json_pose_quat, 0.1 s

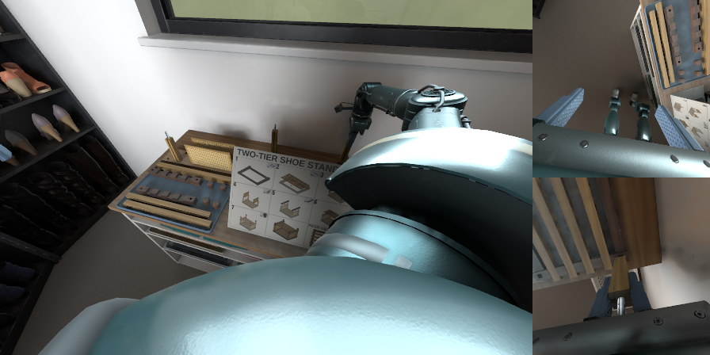R 319 -742 154, -1 0 -100, 53 -85 0, 23. L 526 169 436, 0 0 -100, 0 -100 0, 110. Base. Head -42 47. Camera 89 -54 609, 51 -46 -73, -67 -74 0
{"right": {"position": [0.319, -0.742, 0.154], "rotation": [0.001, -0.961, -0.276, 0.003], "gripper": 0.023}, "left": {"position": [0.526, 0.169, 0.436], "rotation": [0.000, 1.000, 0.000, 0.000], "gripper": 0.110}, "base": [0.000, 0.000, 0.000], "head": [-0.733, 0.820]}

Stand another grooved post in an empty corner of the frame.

{"right": {"position": [0.319, -0.742, 0.145], "rotation": [0.001, -0.961, -0.276, 0.002], "gripper": 0.000}}
